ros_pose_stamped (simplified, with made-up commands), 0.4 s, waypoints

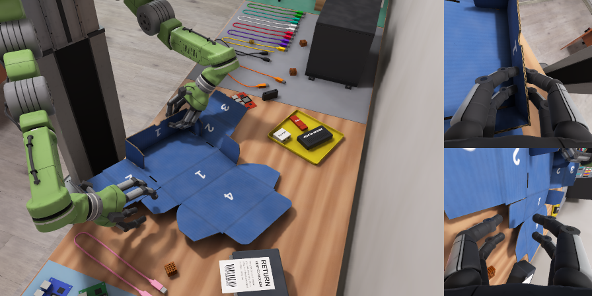R 614 -215 80, 3 77 -64, -2 64 77, 50, tips 19 -33 147, 18 33 146, -18 34 147, -18 -33 147. L 420 50 59, -26 -60 -76, -96 12 24, 0, tips 19 8 146, 18 -4 144, -18 -6 145, -18 7 146. Base. Camera 1150 -503 891, -47 51 -72, 71 70 3
right_pose: {position: {x: 0.6144, y: -0.2147, z: 0.0796}, orientation: {x: -0.003, y: 0.906, z: 0.424, w: 0.018}}
right_gripper: {position: 0.0497}
right_thumb: {thumb_x: 0.0186, thumb_y: -0.0331, thumb_z: 0.1468}
right_index: {index_x: 0.0184, index_y: 0.0325, index_z: 0.1463}
right_middle: {middle_x: -0.0184, middle_y: 0.0338, middle_z: 0.1471}
right_ring: {ring_x: -0.0184, ring_y: -0.0333, ring_z: 0.1468}
left_pose: {position: {x: 0.4195, y: 0.0497, z: 0.0589}, orientation: {x: 0.651, y: -0.675, z: 0.134, w: 0.322}}
left_gripper: {position: 0.0000}
left_thumb: {thumb_x: 0.0186, thumb_y: 0.0078, thumb_z: 0.1459}
left_index: {index_x: 0.0184, index_y: -0.0045, index_z: 0.1444}
left_middle: {middle_x: -0.0184, middle_y: -0.0056, middle_z: 0.1449}
left_ring: {ring_x: -0.0184, ring_y: 0.0068, ring_z: 0.1455}
base: {forward: 0.0000, left: 0.0000, turn_left: 0.000}

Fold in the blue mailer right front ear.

right_pose: {position: {x: 0.6135, y: -0.2129, z: 0.0805}, orientation: {x: -0.003, y: 0.906, z: 0.423, w: 0.018}}
right_gripper: {position: 0.0504}
right_thumb: {thumb_x: 0.0181, thumb_y: -0.0336, thumb_z: 0.1465}
right_index: {index_x: 0.0184, index_y: 0.0327, index_z: 0.1461}
right_ring: {ring_x: -0.0184, ring_y: -0.0331, ring_z: 0.1468}
left_pose: {position: {x: 0.4174, y: 0.0503, z: 0.0591}, orientation: {x: 0.650, y: -0.674, z: 0.134, w: 0.325}}
left_thumb: {thumb_x: 0.0185, thumb_y: -0.0220, thumb_z: 0.1269}
left_index: {index_x: 0.0184, index_y: 0.0313, index_z: 0.1167}
left_middle: {middle_x: -0.0184, middle_y: 0.0320, middle_z: 0.1170}
left_ring: {ring_x: -0.0184, ring_y: -0.0323, ring_z: 0.1161}
base: {forward: 0.0001, left: -0.0001, turn_left: 0.000}
